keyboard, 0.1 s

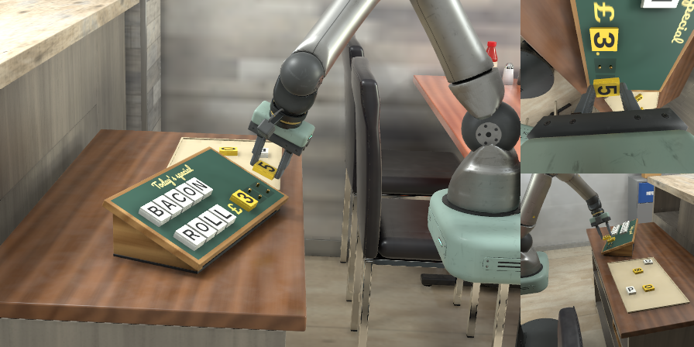R 29 483 1612, -24 89 40, -88 -37 29, 43. Camera 590, 1 30 96, 100 -3 0

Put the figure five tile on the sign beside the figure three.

> a3 f6 s2 e1 x9
